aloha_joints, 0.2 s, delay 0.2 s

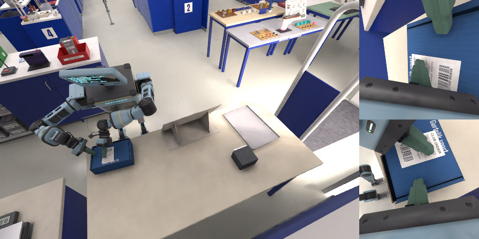R joints 106 60 -63 115 -83 70 -33, 514 -190 98, 21 55 -81, 98 -13 17, 0. L joints 138 2 -103 100 -128 70 2, 559 -116 100, 71 -24 -67, -63 21 -75, 0. Torso joints 300. Base. Camera 1201 280 1065, -63 13 -76, 25 97 -5
[2.411, 0.034, -1.801, 1.737, -2.232, 1.216, 0.034, 0.00, 1.855, 1.042, -1.092, 2.014, -1.450, 1.215, -0.579, 0.00, 0.300, 0.000, 0.000, 0.000]

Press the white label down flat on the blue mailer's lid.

[2.442, 0.013, -1.792, 1.911, -2.235, 1.329, 0.187, 0.00, 1.850, 1.038, -1.099, 2.010, -1.455, 1.215, -0.580, 0.00, 0.299, 0.000, 0.000, 0.000]
